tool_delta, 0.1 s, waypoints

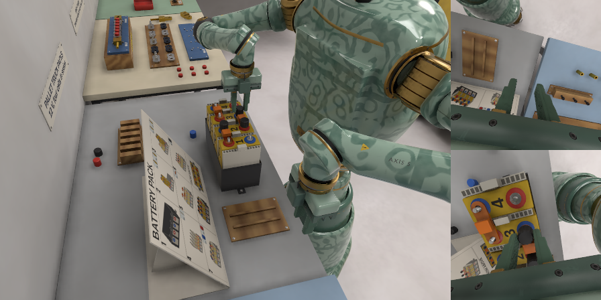R 50 572 819, -1 100 0, 98 1 20, 26. L 169 557 388, 0 100 0, 24 0 -97, 32. Base. Camera 772, 1 68 74, 100 -1 0

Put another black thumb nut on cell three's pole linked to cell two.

R501499502500500489475 L500499500499500500500 B500500500
